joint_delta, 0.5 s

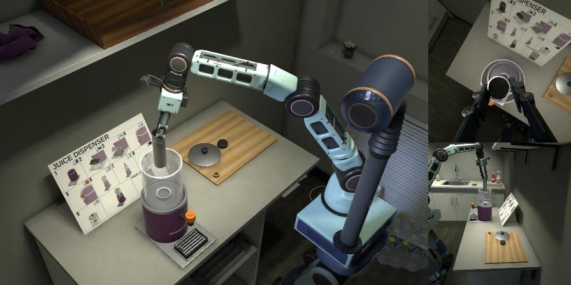R joints -51 29 -18 53 11 84 -10, 485 414 1283, 18 19 -97, 73 -68 0, 40. Torso joints 394. Base. Camera -401 1051 2245, 52 -52 -68, -69 -72 2

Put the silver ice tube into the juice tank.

R488476510685494337487461 B500500500
